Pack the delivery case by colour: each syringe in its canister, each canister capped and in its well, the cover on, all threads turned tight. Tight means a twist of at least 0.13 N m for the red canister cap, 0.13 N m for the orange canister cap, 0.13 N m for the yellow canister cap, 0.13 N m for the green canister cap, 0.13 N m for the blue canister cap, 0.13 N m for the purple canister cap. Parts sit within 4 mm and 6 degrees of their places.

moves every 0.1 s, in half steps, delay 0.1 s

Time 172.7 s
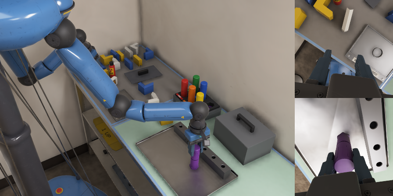C538 R545750471501600498595500533035e466695487 L422724609519594529583500444050e347707563

R500504502500608500500
R500504502500610500500
R500504502500610500500
R500504502500608500500
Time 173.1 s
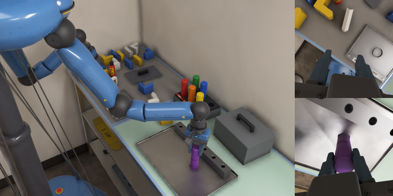C538 R545750471499600498588500453035e467695487 L422724609519594529583500444050e347707563

R500504502500608500500
R500504502500610500500
R500504500500610500500
R500504500500608500500
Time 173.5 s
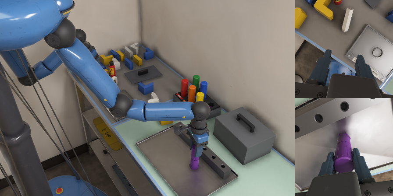C538 R545750471499600499525499403035e467695487 L422724609519594529583500445050e347707563

R500504500500608500500
R500504500500610500500
R500504500502610500500
R500504500502610500500
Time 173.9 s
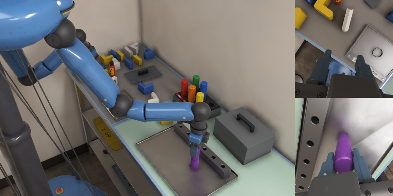C538 R545750471498600501446500416035e468694487 L422724609519594529583500445050e347707563

R500504502500610502500
R500504502500608500500
R500504500502608500500
R500504500502604500500
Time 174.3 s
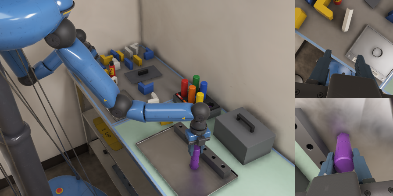C538 R545750471500600501402500482035e467695486 L422724609519594529583500445050e347707563

R500504500502596500500
R500504500502572500500
R500502500502546500500
R500488500
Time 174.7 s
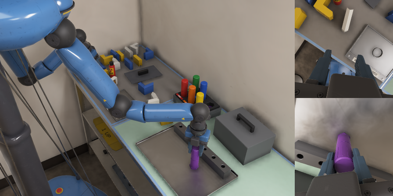C538 R545750471500600502410500543035e467695486 L422724609519594529583500445050e347707563

R499470504500502498500
R503442513501484496500
R504424532501468494500
R508418564502448490500
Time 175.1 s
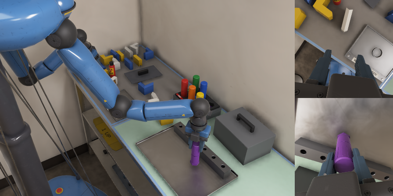C538 R546743473502600503408500539035e466695487 L423724609519594529583500445050e347707563

R513426594503432486500
R515440609500424484500
R516448614498424483500
R516450616498424485500
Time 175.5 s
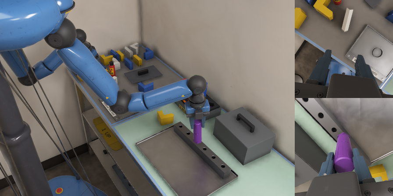C538 R549728494510599506401511488035e467695493 L422724609519594529583500445050e347707563

R516448614496424483500
R517446612495424480500
R515446611493424480500
R514448613491426479500
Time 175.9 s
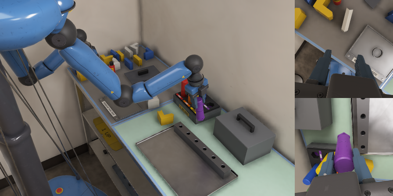C538 R552719516517598510422520441035e469694502 L422724609519594529583500445050e347707563

R514448613489426479500
R515448611485426478500
R517450612484426475500
R515464609484426475500
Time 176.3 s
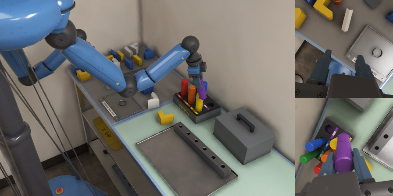C538 R556708545527595513477520405035e473689513 L422724609519594529583500445050e347707563

R512480598483432477500
R506500564488452482500
R503514530493472488500
R499514506
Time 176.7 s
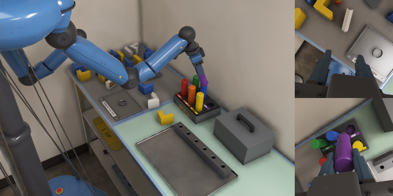C538 R559706563534593516523509403035e474686522 L422724609519594529583500445050e347707563

R499500498500498498500
R499494496
hold
hold
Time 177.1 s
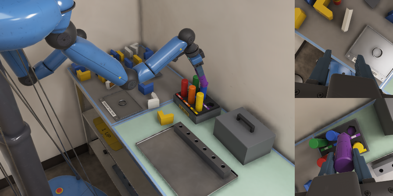C538 R559708563534592517525508404035e473686522 L422724609519594529583500444050e347707563

hold
R496492499
hold
R496492499
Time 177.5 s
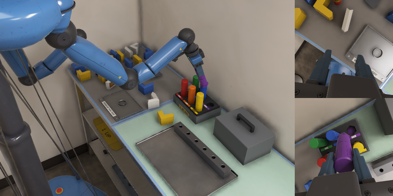C538 R559708563534592517525508404035e473686522 L422724609519594529583500445050e347707563

hold
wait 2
B499496503
B496489507
B493481512
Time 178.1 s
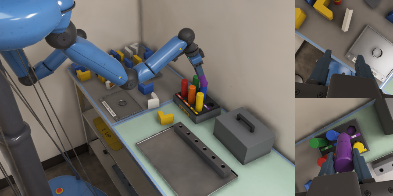C538 R559708564534592517526508404035e473687522 L422724609519594529583500445050e347707563

B490473517
B489467521
B487463523
B486460525
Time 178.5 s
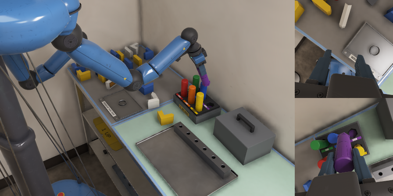C538 R563708564534592518530508405035e480687518 L424724602517594529586500449050e351707553

B486459527
B487459527
B487461526
B487463524
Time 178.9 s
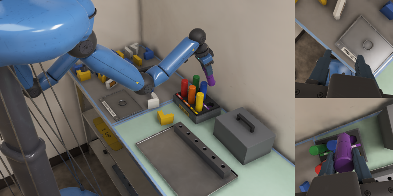C538 R570708565532592521538508408035e491687512 L429724592515594531590500456050e360707537

B489468521
B491474517
B493480513
B495487508
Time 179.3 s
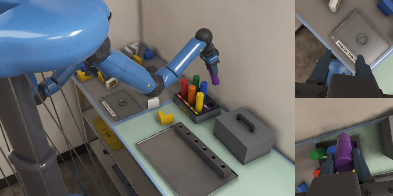C538 R576708566530592523544508411035e500686509 L433724583512594532593501462050e367707524

hold
hold
hold
hold
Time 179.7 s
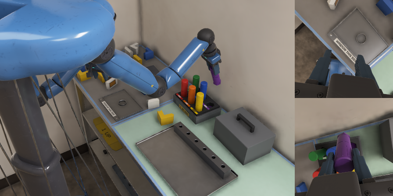C538 R577708566530592524545508411035e502686508 L434724581512594532593501463050e369707521

hold
hold
R502504492494488499500 B500500500
R502516492486472498500
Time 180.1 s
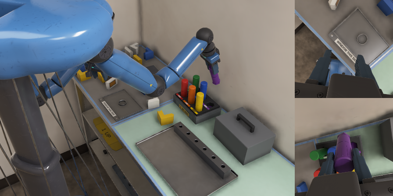C538 R577708567530592523545508411035e501687508 L433724582512594532593500463050e369707521

R502532492475448502500
R502546490468426504500
R502558490466412506500
R502564492467404508500
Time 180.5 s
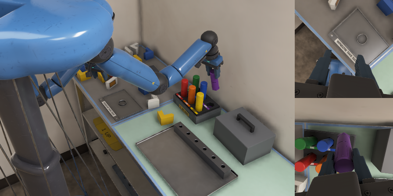C538 R577716565520597516575495434035e505683509 L433724582512594532593500463050e369707521

R500560494470404511500
R497554495476414514500
R497536497485436511500
R497518497492460506500
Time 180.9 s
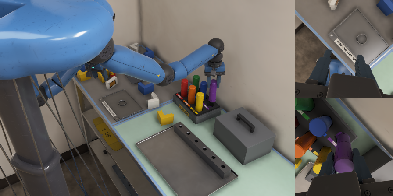C538 R578731564504600502600496500035e511674514 L434724582512594532593500463050e369707521

R496504499497480503500
hold
hold
R499494498
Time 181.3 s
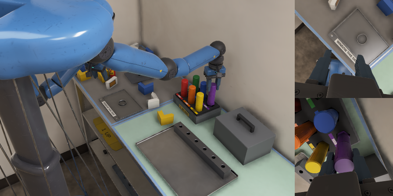C538 R578734564501600499598500520035e513671516 L433724582512594532593500463050e369707521

hold
hold
hold
hold
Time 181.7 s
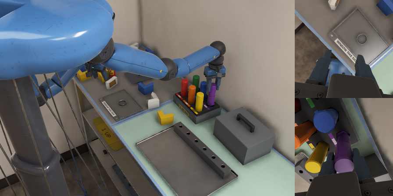C538 R578734563501600499598500519035e513671516 L433724582512594532593500463050e369707521

R500494498
hold
hold
hold
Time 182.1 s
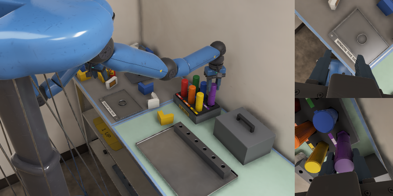C538 R578734563501600499598499519035e514671516 L433724582512594532593500463050e369707521

hold
R494496500498500501500
R493500502
R495506503
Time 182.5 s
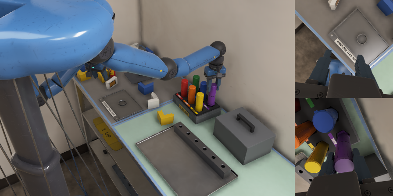C538 R578735563500600498598500519035e514670516 L433724582512594532593500463050e369707521

R498510501
R498516500
R498520500
R498520500
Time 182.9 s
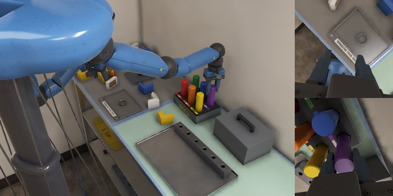C538 R577738564500600498598500519035e514669517 L433724582512594532593500463050e369707521

R498514500500502500500
R498504500500514500500
R498496500500532500500
R498496500500562500500
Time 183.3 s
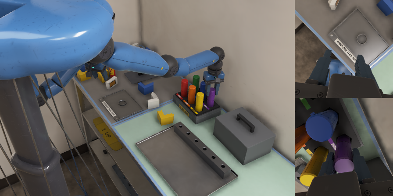C538 R577743564500600498599500515035e515668517 L433724582512594532593500463050e369707521

R498496500500588500500
R498496500502602500500
R498496500502608500500
R498496500500610500500
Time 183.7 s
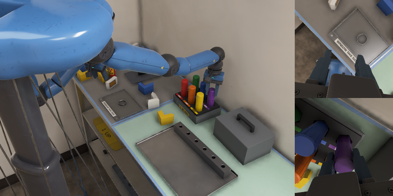C538 R577743564499600498590500455035e515667517 L433724582512594532593500463050e369707521

R498496500500610500500
R498496500502610500500
R500496500502610500500
R500496500500610500500
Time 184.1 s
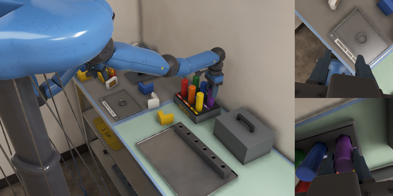C538 R577743564498600500527500404035e515668517 L433724582512594532593500463050e369707521

R498496500500610500500
R498496500502610500500
R498496500502610500500
R500496500502610500500
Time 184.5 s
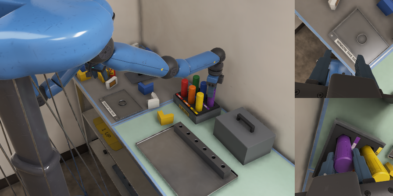C538 R577743564499600501446500416035e515669516 L433724582512594532593500463050e369707521

R500496500500610500500
R500496500500606500500
R498496500500598500500
R498496500500574500500
